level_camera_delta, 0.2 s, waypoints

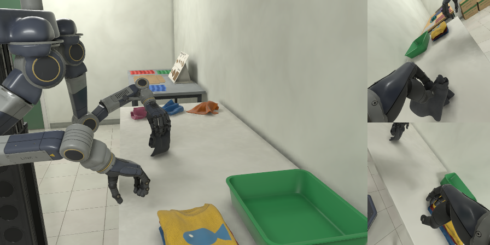R -160 459 773, 7 100 6, 74 -9 67, 41, tips 15 19 124, 21 75 125, 4 75 125, -12 76 122, -27 78 110. L -123 467 1294, 12 98 -18, -54 21 81, 7, tips 15 -28 125, 17 -51 126, 5 -50 127, -12 -48 122, -27 -83 109. Base. Camera 1377, 0 31 95, 100 1 0

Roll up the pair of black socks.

R500500500500500500501t500500500m500500500r500500500l500500500 L477507532476498485493t502476493i502514494m499508495r500500499l500501500 B501500500
